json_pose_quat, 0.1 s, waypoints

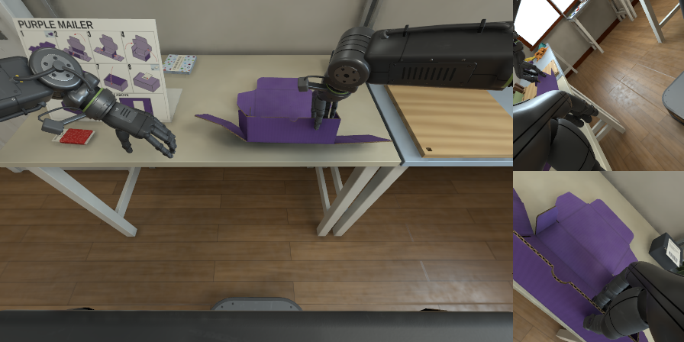R 541 -148 978, -24 0 -97, 97 -1 -24, 1, tips 13 31 105, 18 44 106, 3 45 105, -11 44 103, -23 44 92. L 451 246 976, 0 -2 -100, 11 99 -2, 81, tips 13 10 103, 18 -89 104, 3 -89 106, -10 -89 102, -24 -87 86. Base. Head 0 55. Camera 125 1 1373, 56 0 -83, 0 -100 0
{"right": {"position": [0.541, -0.148, 0.978], "rotation": [0.085, -0.705, -0.699, 0.087], "gripper": 0.001, "thumb": [0.013, 0.031, 0.105], "index": [0.018, 0.044, 0.106], "middle": [0.003, 0.045, 0.105], "ring": [-0.011, 0.044, 0.103], "little": [-0.023, 0.044, 0.092]}, "left": {"position": [0.451, 0.246, 0.976], "rotation": [0.001, -0.056, -0.998, 0.009], "gripper": 0.081, "thumb": [0.013, 0.010, 0.103], "index": [0.018, -0.089, 0.104], "middle": [0.003, -0.089, 0.106], "ring": [-0.010, -0.089, 0.102], "little": [-0.024, -0.087, 0.086]}, "base": [0.000, 0.000, 0.000], "head": [0.003, 0.968]}

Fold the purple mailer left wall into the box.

{"right": {"position": [0.532, -0.140, 0.970], "rotation": [0.074, -0.706, -0.701, 0.070], "thumb": [0.013, 0.036, 0.103], "index": [0.018, 0.040, 0.105], "middle": [0.003, 0.043, 0.105], "ring": [-0.010, 0.042, 0.102], "little": [-0.023, 0.042, 0.092]}, "left": {"rotation": [0.001, -0.057, -0.998, 0.012], "index": [0.019, -0.089, 0.104], "little": [-0.024, -0.088, 0.085]}}
